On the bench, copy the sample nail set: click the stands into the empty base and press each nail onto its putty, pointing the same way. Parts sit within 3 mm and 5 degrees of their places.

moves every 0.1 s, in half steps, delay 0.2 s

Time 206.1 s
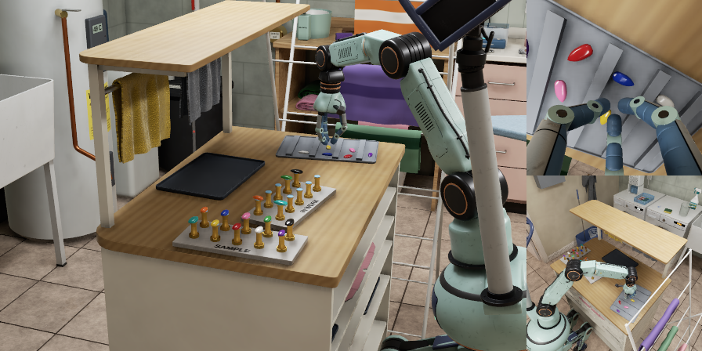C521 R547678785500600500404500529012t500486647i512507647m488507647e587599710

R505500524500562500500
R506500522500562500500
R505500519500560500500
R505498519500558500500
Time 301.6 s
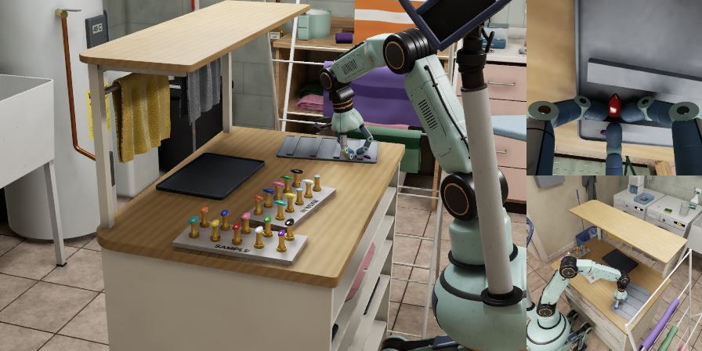C521 R566687773526597501547487587015t500484632i513509633m488507631e588594702

Ri497495497m501499499
R500500500
R500496500
R500490500t500502499
R500482500i498495498m500501501
R495476491
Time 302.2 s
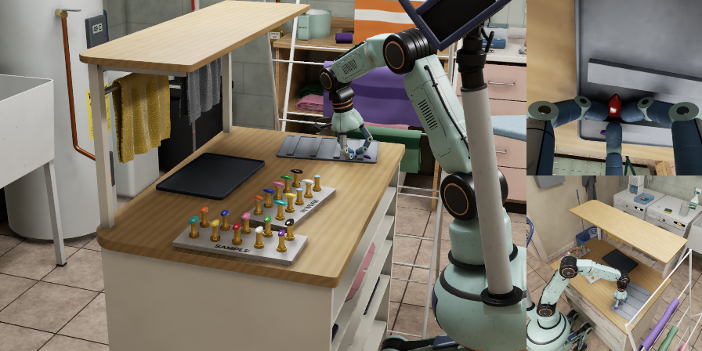C521 R566687773526597500547487587014t500484632i513509633m489506630e588594702

R488470473500502500500
R478468449500508500500
R468470427500514500500
R461472413499516502500
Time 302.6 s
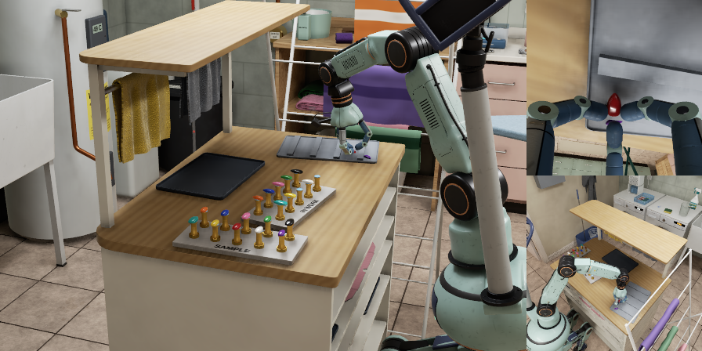C521 R565683772526597501547487587014t500483632i513508633m489507631e589592699

R459476408497516501500
R458478406498516499500
R457482407500514500500
R456482405499514502500
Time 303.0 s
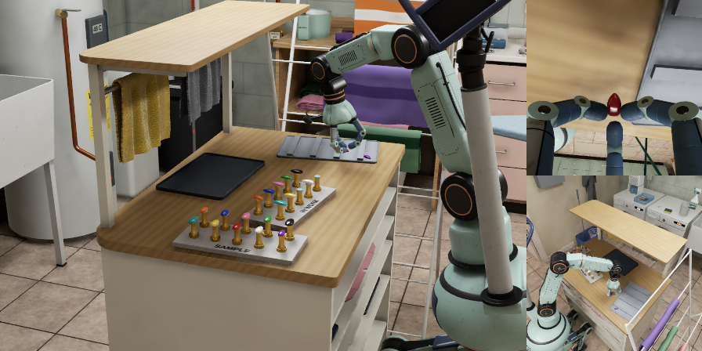C521 R557676752525597498557487581014t500483632i514508633m489507631e592587689

R458484406497514501500i497496497
R456486405497514501500i496495497m501499499
R458488406497514501500
R458488406498514499500
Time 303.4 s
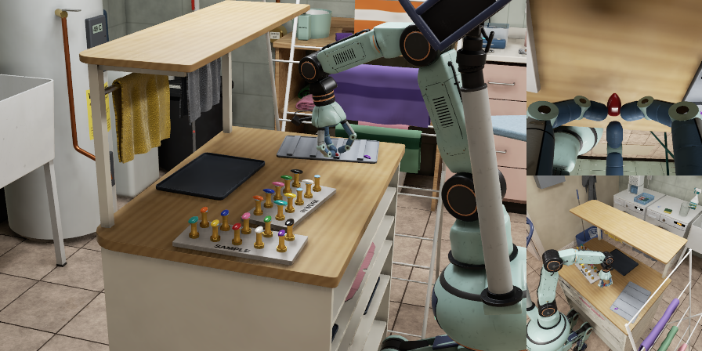C521 R548672731525597496565487575014t500483632i514508633m489507631e595584680

R457490407498512499500
R455492407497512501500
R457492403497514501500
R457494407500516500500
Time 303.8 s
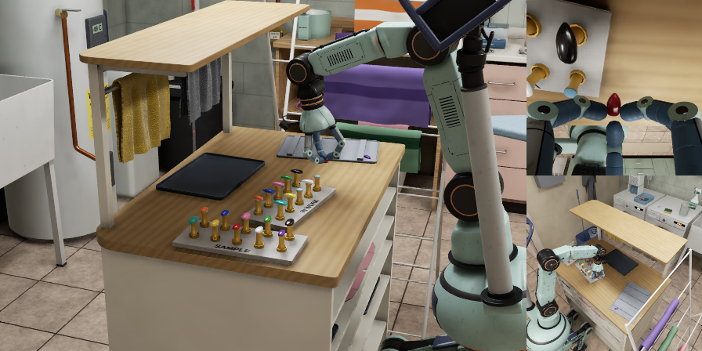C521 R540670713524597493571487569014t500483633i513508633m490506630e596583675

R457498412500516500500
R463500423497516501500
R469502435497514501500
R477504448498510499500
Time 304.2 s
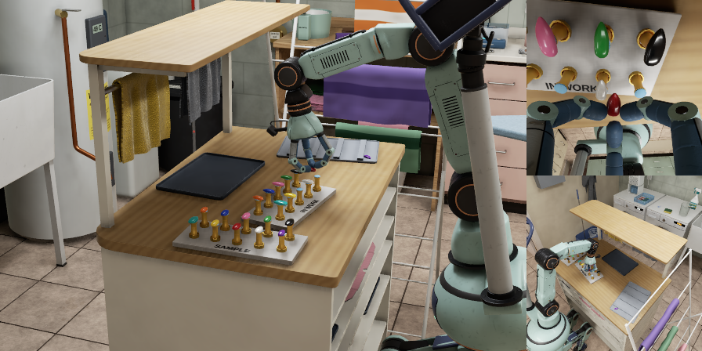C521 R530668690524597491579486560014t500483633i513508633m490506630e595583673

R482508462i498496498m499500500
R491508476m499501501
hold
R499500497
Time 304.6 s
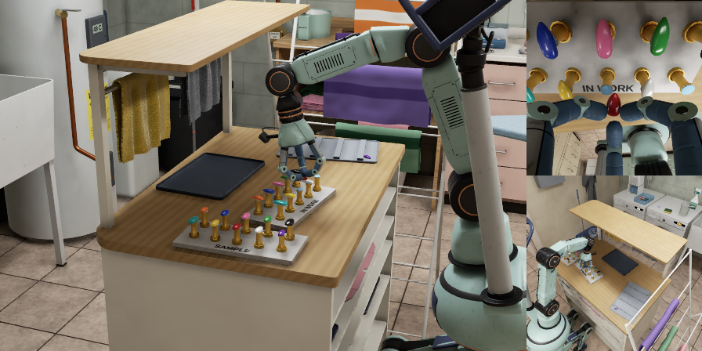C521 R525669677523597488583486554014t500483633i513508633m490506630e592584672

hold
hold
R499512502499496502500
R499522502497490501500
